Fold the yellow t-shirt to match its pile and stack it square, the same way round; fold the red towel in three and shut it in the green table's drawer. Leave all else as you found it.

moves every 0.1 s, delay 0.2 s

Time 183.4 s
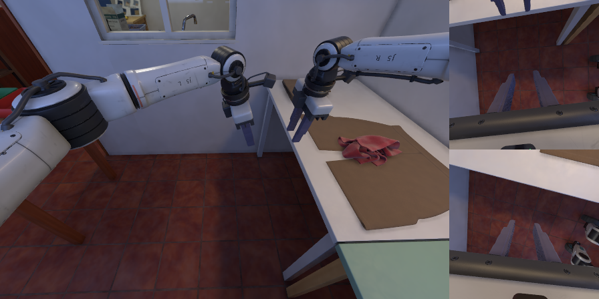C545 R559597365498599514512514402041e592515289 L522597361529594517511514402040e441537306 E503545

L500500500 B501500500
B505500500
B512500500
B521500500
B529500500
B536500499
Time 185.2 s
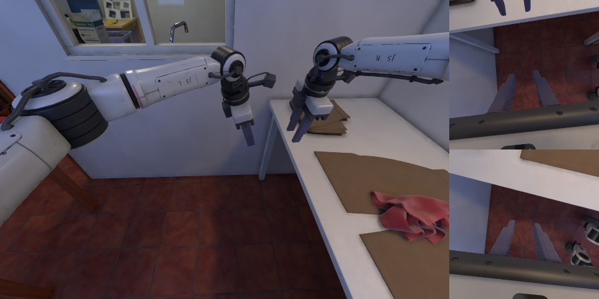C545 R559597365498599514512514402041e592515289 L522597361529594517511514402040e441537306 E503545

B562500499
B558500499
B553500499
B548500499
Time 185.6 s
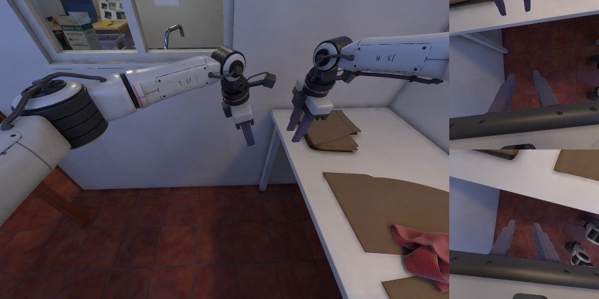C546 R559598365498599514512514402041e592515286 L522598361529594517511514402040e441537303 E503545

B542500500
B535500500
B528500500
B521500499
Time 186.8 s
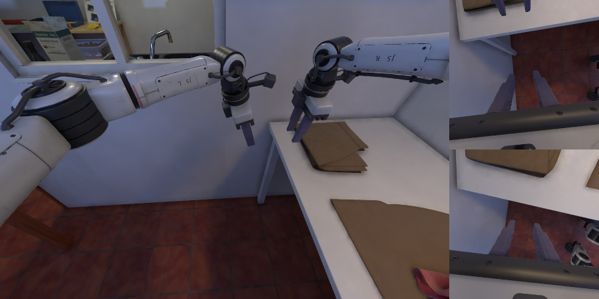C545 R559597365498599514512514402041e591515290 L522597361529594517511514402040e440537305 E503545

R501500500 B507499457
B508500451
R501500500 L501500500 B509500445
B510500440
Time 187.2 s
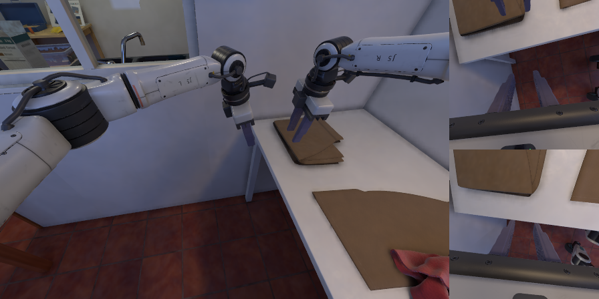C545 R560597365498599514512514402041e592515289 L522597361529594517511514402040e441537306 E503545

R501500499 B510499436
B510499432
B511499428
B512499425
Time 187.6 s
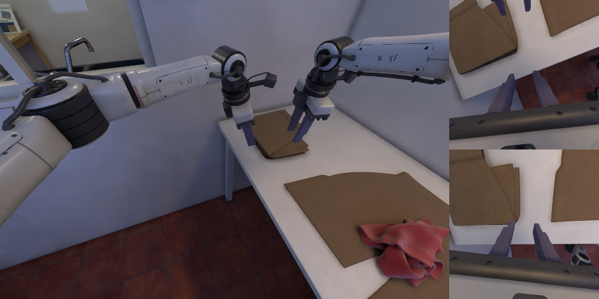C546 R560597365498599514512514402041e590515291 L522597361529594517511514402040e439537304 E503545

B512499422
L501500500 B512499420
B513499419
B513499419
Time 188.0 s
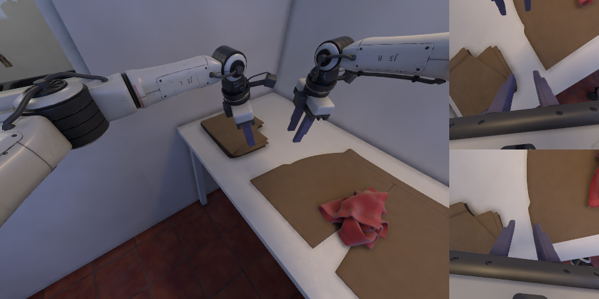C545 R560597365498599514512514402041e593515289 L522597361529594517511514402040e442537306 E503545

B513499419
B512499419
B512499420
B512500422
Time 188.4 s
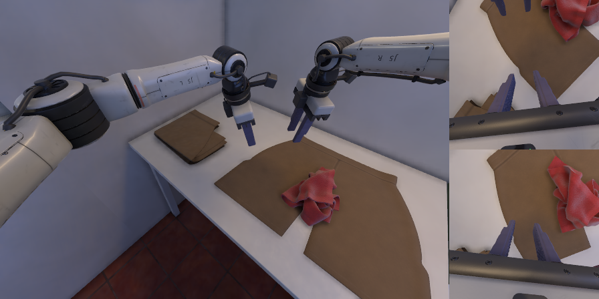C545 R560597365498599514512514402041e590515291 L522597361529594517511514402040e439537303 E503545

B512500424
R500500500 B511499427
B511499431
B510499435
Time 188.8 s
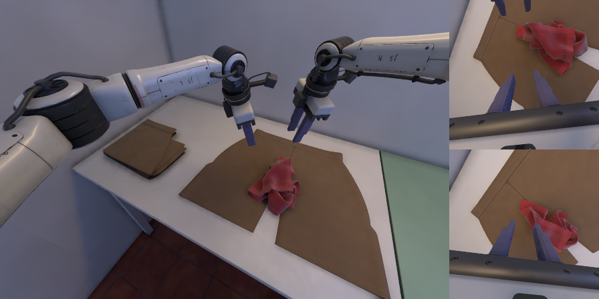C546 R560597365498599514512514402041e593515289 L523597361529594517511514402040e442537306 E503545

L499500500 B510499439
R499500500 B509500444
B508500450
R499500500 L499500500 B507500456
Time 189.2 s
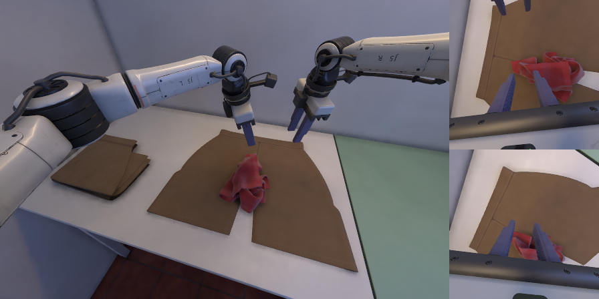C545 R560597365498599514512514402041e593515289 L522597361529594517511514402040e441537306 E503545

B506500462
B505500468
R499500500 B503500475
B502500482
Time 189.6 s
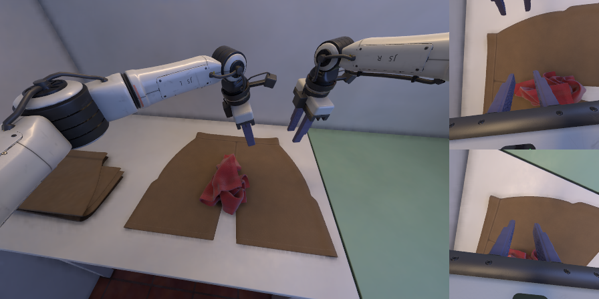C545 R560598365498599514512514402041e591515290 L522597361529594517511514402040e440537305 E503545

R498500500 L498500500 B502500489
hold
R500500501
hold
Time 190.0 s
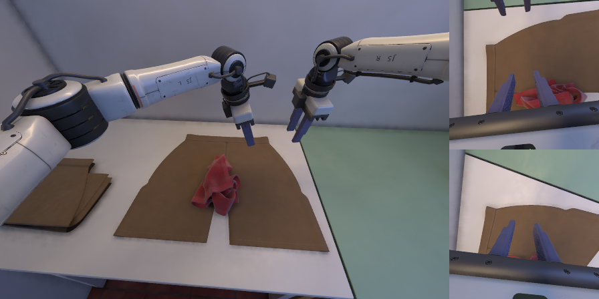C545 R559598365498599514512514402041e592515289 L522598361529594517511514402040e441537306 E503545

hold
R500500500
hold
hold
R498501496501498501500 L494498498500500499500
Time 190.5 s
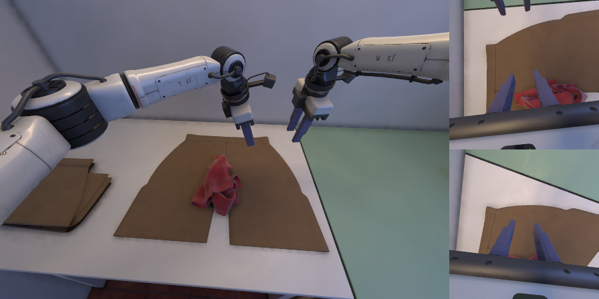C545 R559598365498599514512514402041e592515289 L522598361529594517511514402040e441537306 E503545

R496502492502495503500 L488495496500501498500
R496501491503494504500 L485494495499501497500
R495501490503494504500 L485494494499501497503
R494502489503493504500 L483493494499501497500
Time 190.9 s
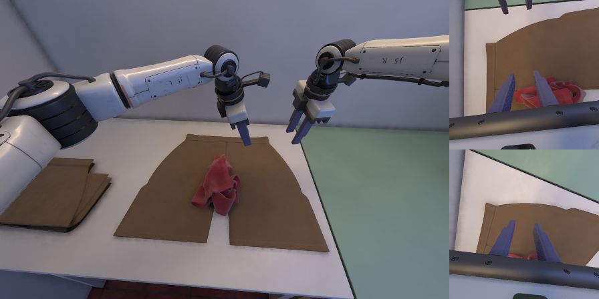C545 R558598363495599516516517403041e595515288 L518596360531594517511514402040e437537306 E503545

R493503489503492505497 L482493494499501497500
R492503488503492505500 L481493493499501497500
R492504488504492505500 L481493493499502497500
R492504488504491505500 L479493493499502496500
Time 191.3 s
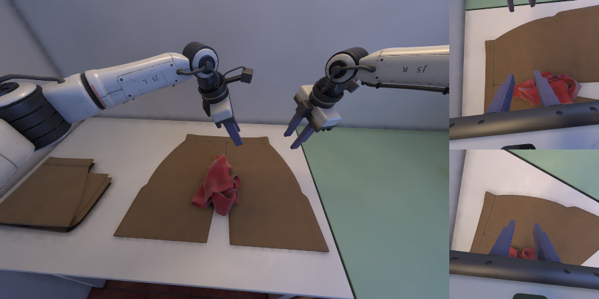C545 R555599357485597520527524407041e604515282 L510593357536592515510512401043e423537304 E503545

R491504487504491506500 L479493492498501496500
R490505487504491506500 L478493492498501496500
R490505488504490506500 L478492492499502496503
R489506488504489506500 L478493491499502496500
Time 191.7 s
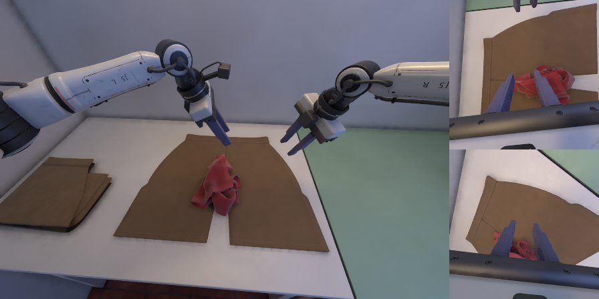C545 R552601353475594524535532412038e610517278 L501590354542590513509510401043e414538302 E503545

R488507487505489507497 L478494491498502496504
R487506488505490507500 L477495491498502496500
R487507488504490507500 L477495491499502495500
R487507489505489507500 L478495491499502495500
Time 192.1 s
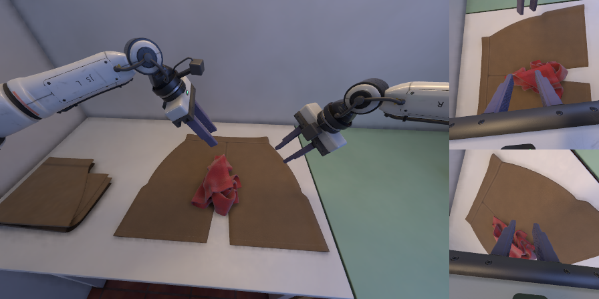C545 R546603347463589526546542421038e616521274 L491587350548587510507508401047e403540297 E503545

R487507489505489507500 L478497491498502495500
R486508489505489506500 L479498490498502495500
R485508491505489506500 L479499490499502495504
R486508491506490507500 L479499491499502494500
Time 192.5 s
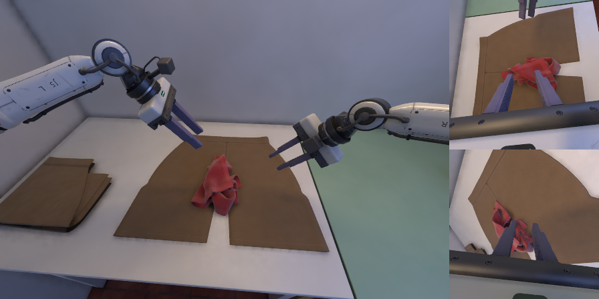C545 R540607342450583525553552433035e620528271 L481585346555583507504506400047e393542290 E503545

R486508492507491508497 L479500491498502492505
R485508492508492508500 L480500491498502492500
R484509493508493508500 L481500491499502492500
R484509494508493507500 L483500491499502491500
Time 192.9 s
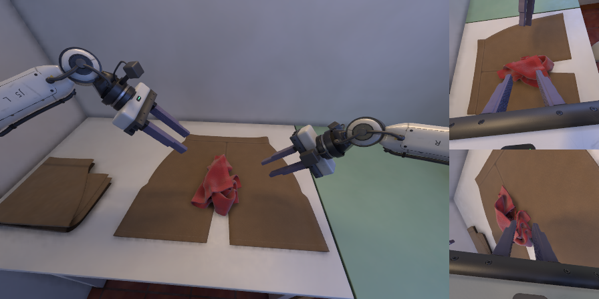C545 R534610338438574524556564447035e622535269 L472585342563577504502504400052e384545282 E503545

R484510494508493507500 L483500492499502491503
R485510494508494507500 L483501492499502492500
R486510495507494507500 L485500492499503493500
R485509496507494507500 L486500492499502493500
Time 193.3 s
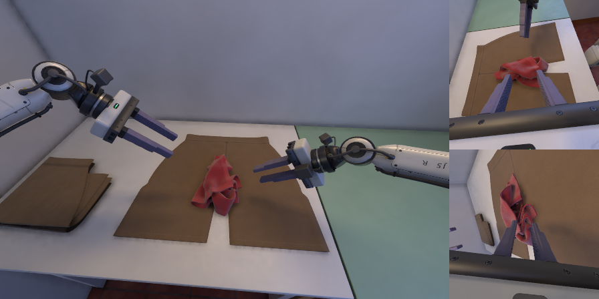C545 R527615335427564525553576462032e623544267 L464585338573568501500503400055e378548273 E503545

R485509496507494506500 L486500493499502493500
R485509496507494505500 L487501493498502494500
R486509496506495505500 L488500493499502494504
R487508497505496505500 L490500494499502494500
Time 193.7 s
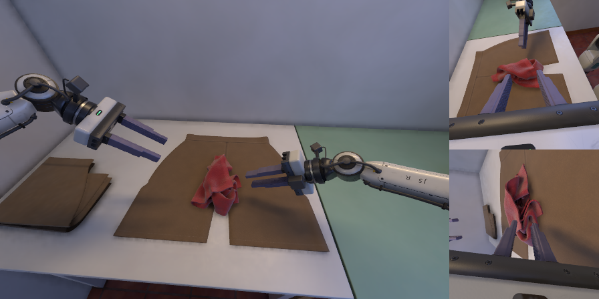C545 R520619334419554525548584475032e622554265 L457585334580560498496501400055e374549267 E503545

R488507498505496505497 L490500494499501495500
R489507498505496505500 L491500495499501495500
R490506498504496504500 L493500496499501496500
R494504499503498502500 L496500497500501498500
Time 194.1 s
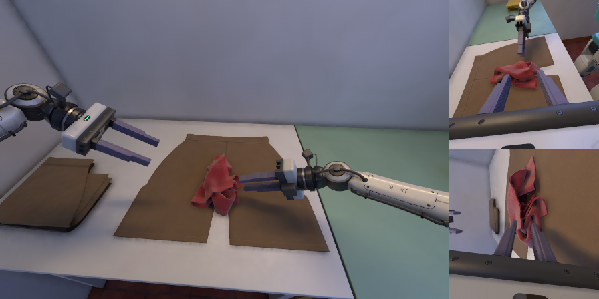C545 R514623332413544523542590487029e619566264 L452585331585552495494500400059e372550263 E503545

hold
L500500500
hold
hold
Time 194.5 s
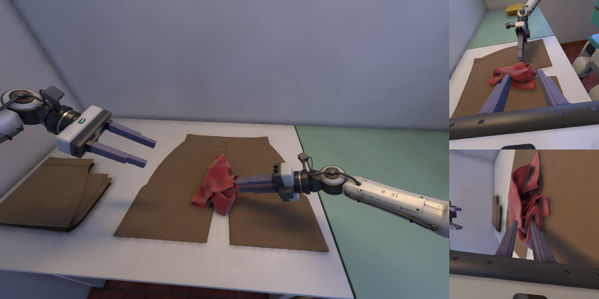C545 R512624332412542522541591490029e617569264 L451585331586550494493500400059e371551262 E503545

hold
R496500501
R492500502
R491500503
R492500503
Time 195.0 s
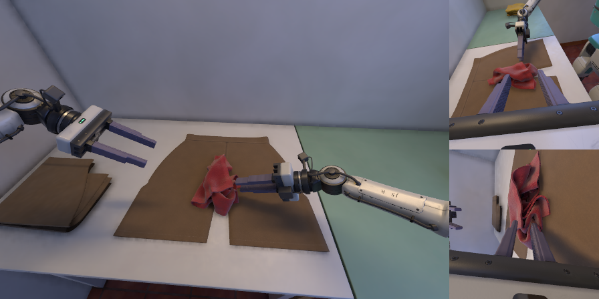C545 R511624332412542522541591490029e616569265 L451585331586550494493500400059e372551263 E503545

R492500502499499500500
R492500501
R493500501
R494500502
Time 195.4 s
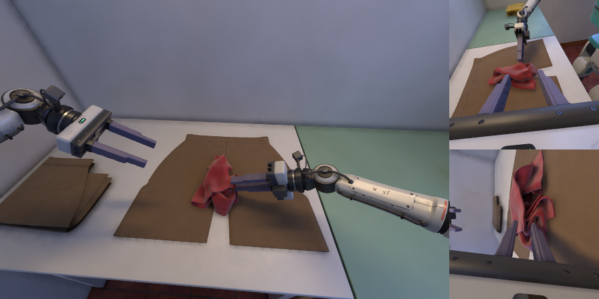C545 R508624333412542521541591490029e615569267 L451585331586550494493500400059e372551263 E503545

R494499502
R495498501
R495498501
R494498501500500500497
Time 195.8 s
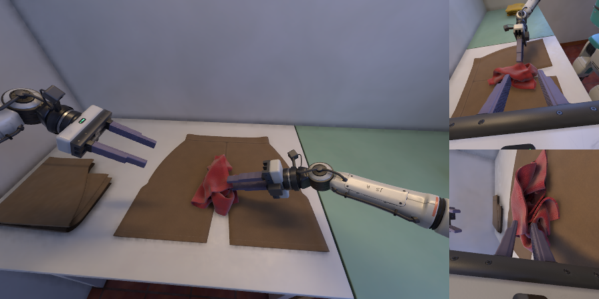C545 R505623334412542521541591490029e613569268 L451585331586550494493500400059e372551263 E503545

R494497502
R495497502
R496498501
hold
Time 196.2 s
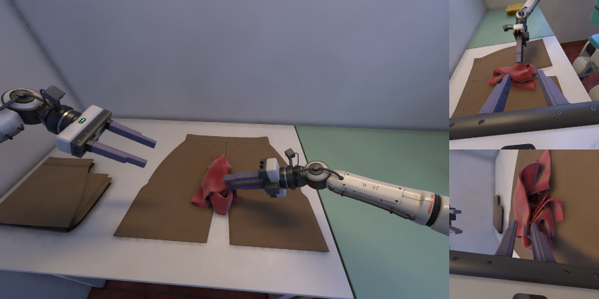C545 R502622335412542521541591490029e612569270 L451585331586550494493500400059e372551263 E503545

R499500500
R500500500500500500487
R500500500
R500500500500500500487
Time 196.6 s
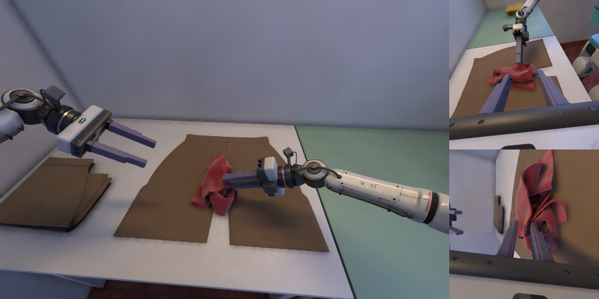C545 R501622335412542521541591489016e611568271 L451585331586550494493500400059e372551263 E503545

R500501500
R500502500
hold
hold
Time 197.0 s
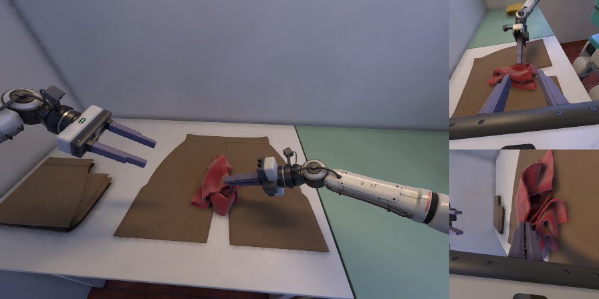C545 R501622335412542521541591489003e611568271 L451585331586550494493500400059e372551263 E503545

hold
R498494501500500499500
R496488502500500498500
R496485503500500497500
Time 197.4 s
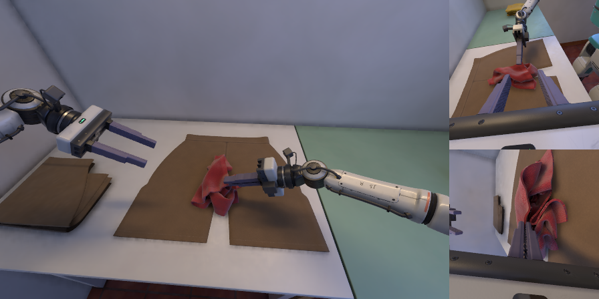C545 R501621335412543521541590490003e611568271 L451585331586550494493500400059e372551263 E503545

R495484504499500496500
R495483504499500496500
R494481503499500496500
R494480504499500496500
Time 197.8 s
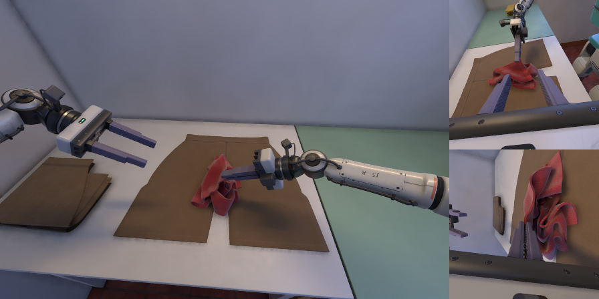C545 R499614337415548521546588489003e611559276 L451585331586550494493500400059e372551263 E503545

R494479504499500496500e495468513
R495478503499500495500e494467512
R496476503499500495500e495467509
R497475502499500495500e495469507
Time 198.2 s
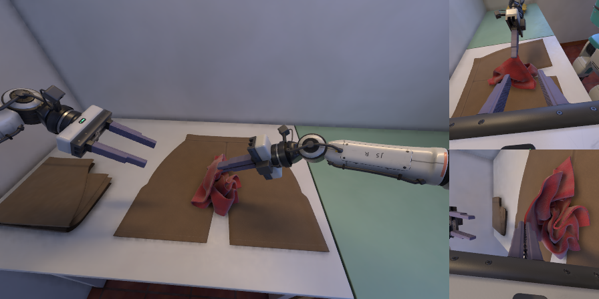C545 R497606338417552520551585488003e610549280 L451585331586550494493500400059e372551263 E503545

R499474502499500495500e496471504
R500474501499500496500e497474502
R499473501499500496500
R499473501499500496500
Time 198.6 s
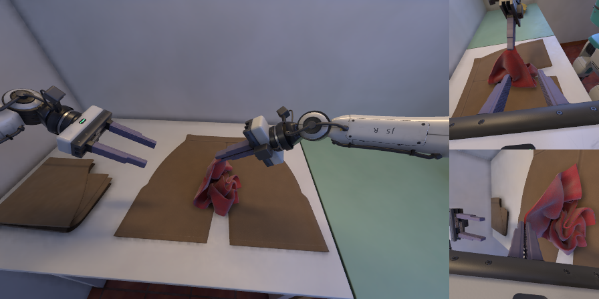C545 R496594339422559520557581486003e607534284 L451585331586550494493500400059e372551263 E503545

R500472501499500496500
R500472501499500496500
R500472501499500496500
R500472501499500496500
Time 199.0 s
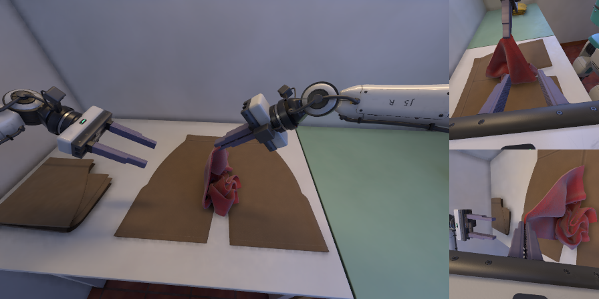C545 R496583339425563519561577485003e606525284 L451585331586550494493500400059e372551263 E503545

R500472501499500497500
R500473500499500497500
R500474500499500496500
R500474501499500496500
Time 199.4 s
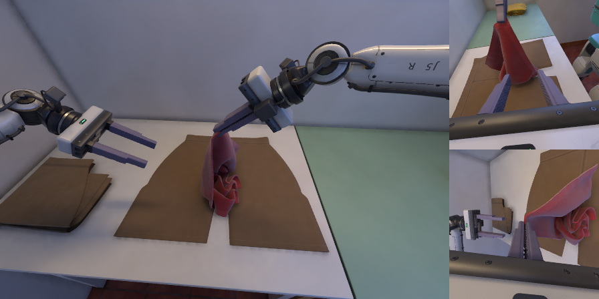C545 R496570340429567518566574484003e604516283 L451585331586550494493500400059e372551263 E503545

R500475501499500497500
R500476500499500497500
R499477500499499497500
R499478500500500497500
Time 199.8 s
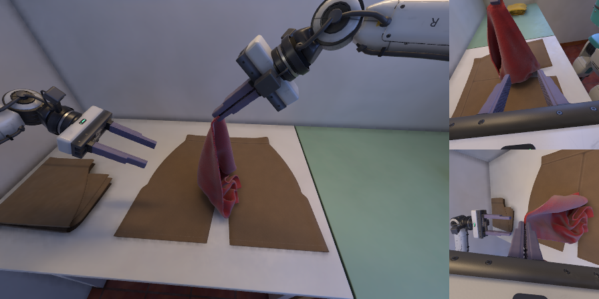C545 R496559340432571517569570482003e601510282 L451585331586550494493500400059e372551263 E503545

R500479501500500497500
R500481500499500497500
R500482500499500498500
R500484500500500498500
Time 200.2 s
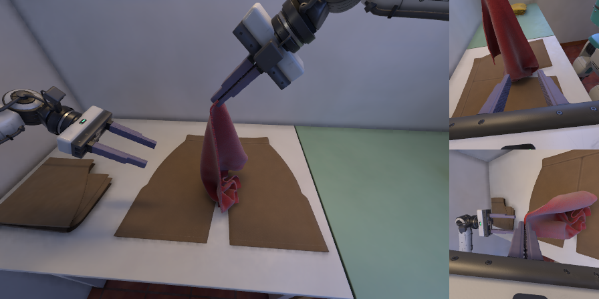C545 R495549340435575516573567482003e598504282 L451585331586550494493500400059e372551263 E503545

R500486500500500498500
R500492500
hold
hold
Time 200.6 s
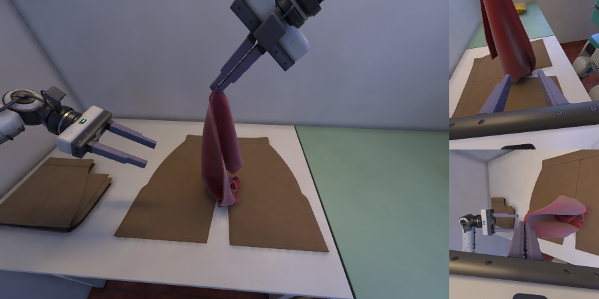C545 R495543340438577516574564482003e595500281 L451585331586550494493500400059e372551263 E503545

hold
hold
hold
hold
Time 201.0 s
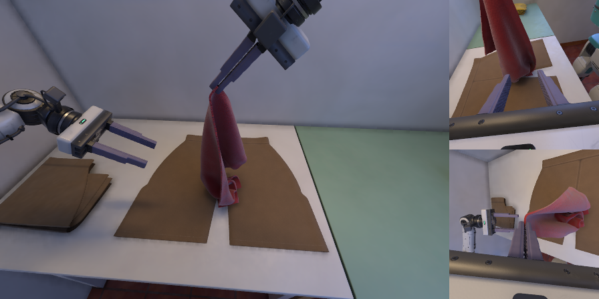C545 R495543340438577516574564482003e595500281 L451585331586550494493500400059e372551263 E503545

hold
hold
hold
hold
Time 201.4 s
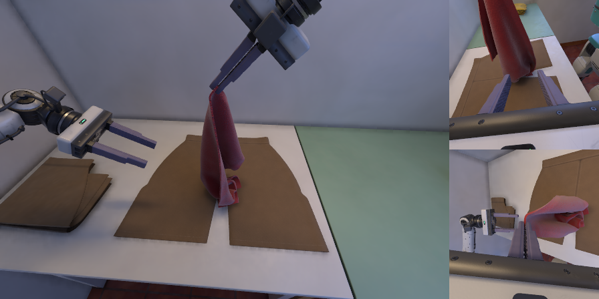C545 R495543340438577516574564482003e595500281 L451585331586550494493500400059e372551263 E503545

hold
hold
hold
hold
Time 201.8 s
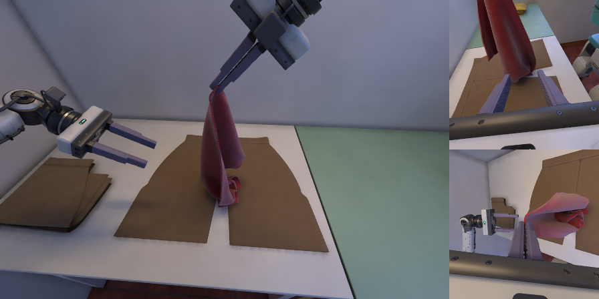C545 R495543340438576516574564482003e595500281 L451585331586550494493500400059e372551263 E503545

hold
hold
hold
hold
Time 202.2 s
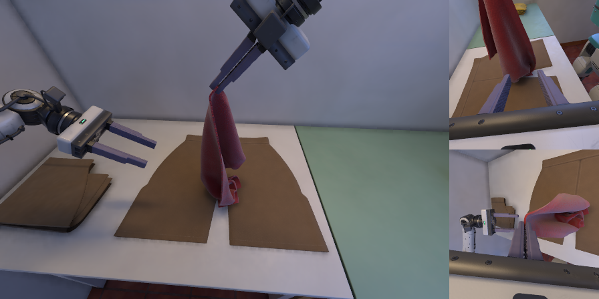C545 R495543340438576516574564482003e595500281 L451585331586550494493500400059e372551263 E503545

hold
hold
hold
hold
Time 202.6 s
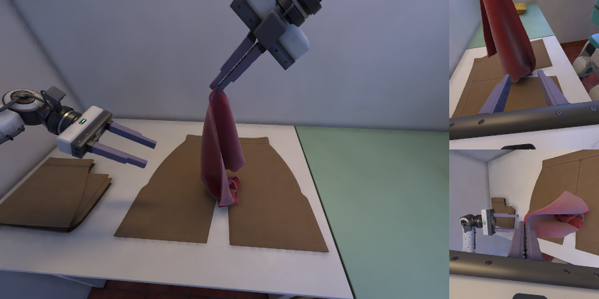C545 R495543340438576516574564482003e595500281 L451585331586550494493500400059e372551263 E503545

hold
hold
hold
hold
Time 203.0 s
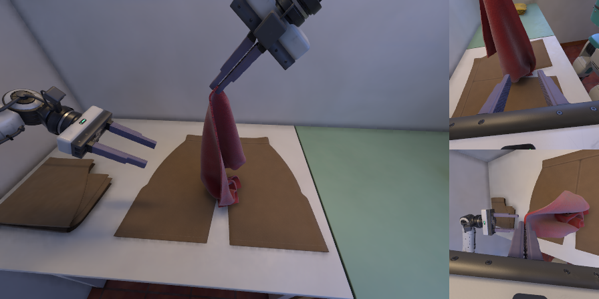C545 R495543340438576516574564482003e595500281 L451585331586550494493500400059e372551263 E503545

hold
hold
hold
hold
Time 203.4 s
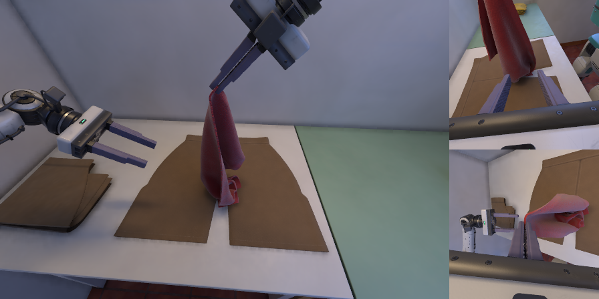C545 R495543340438576516574564482003e595500281 L451585331586550494493500400059e372551263 E503545

hold
L503500508
L507500517499501499497
L510501522
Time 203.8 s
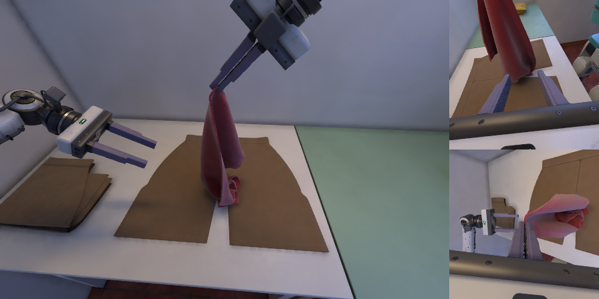C545 R495543340438576516574564482003e595500281 L451585331586550494493500400059e372551263 E503545

L511501524500501500500
L513500526
L515500527500501500496
L518500526500501499500e523499528
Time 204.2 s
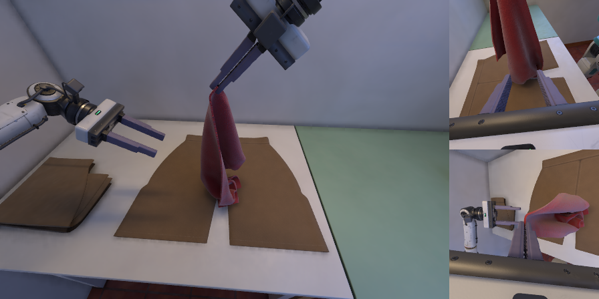C545 R495543340438577516574564482003e595500281 L456585341587549492491499400056e378553272 E503545

Re498497498 L519500525501501499500
L520500522501501500500
L522500520500501500496
L524502517
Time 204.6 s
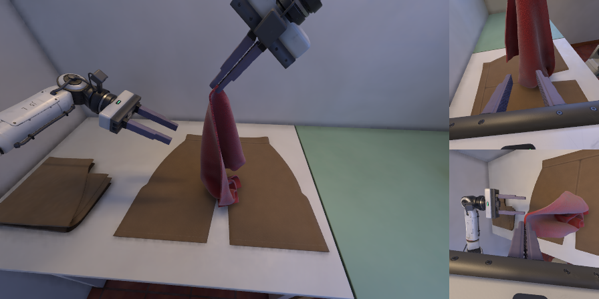C545 R495542340438576516574564482003e594499281 L464585352587548490489500401052e389553284 E503545

L525503514500501499500
L525506512
L527508511
L527510510500501500500
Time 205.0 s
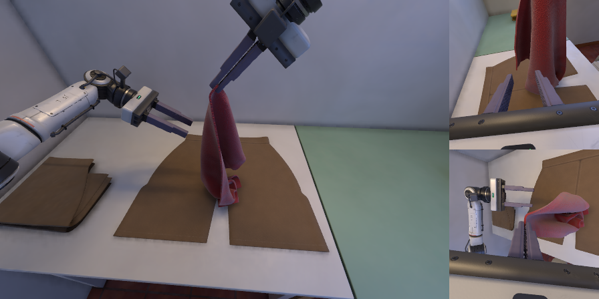C545 R495542340438577516574564482003e594499281 L476586360587547488487499401048e403554294 E503545

L527511508500501500497
L526511505
L524511503501500499500
L522510502
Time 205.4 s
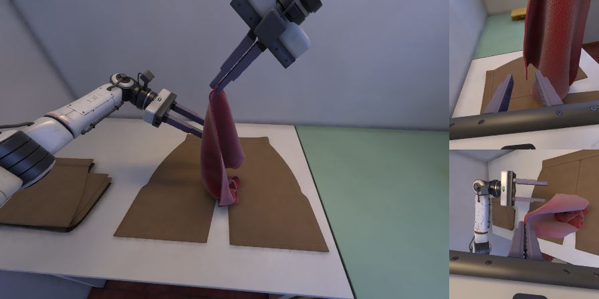C545 R495542340438577516574564482003e594499281 L488591363587547487486499401048e413555299 E503545

L518509501500501500500
L510506500
hold
L500500500
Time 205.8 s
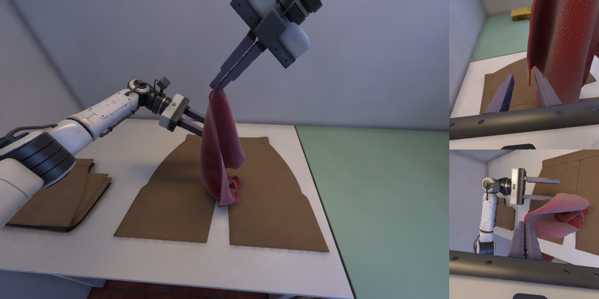C545 R495542340438576516574564482003e594499281 L496595364587547486484499401045e419557301 E503545

hold
hold
hold
hold
